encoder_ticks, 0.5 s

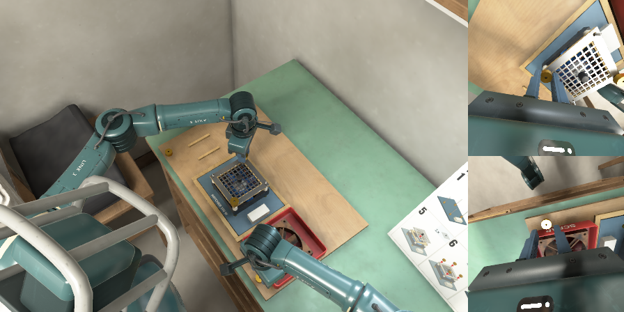R joints 90 51 -96 136 -94 86 -69, 303 -159 874, 0 0 -100, 42 91 0, 31. L joints 93 9 -93 60 -87 89 -29, 565 40 910, 0 0 -100, -98 -18 0, 21. Torso joints 331. Base. Camera 39 -272 1854, 45 30 -84, 51 -86 -3
3073,2624,959,3600,979,3029,1260,31,3102,2155,995,2731,1062,3062,1714,21,331,0,0,2048

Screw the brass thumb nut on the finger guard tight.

3073,2624,959,3600,979,3029,1260,31,3101,2155,997,2734,1056,3064,1486,12,331,0,0,2048
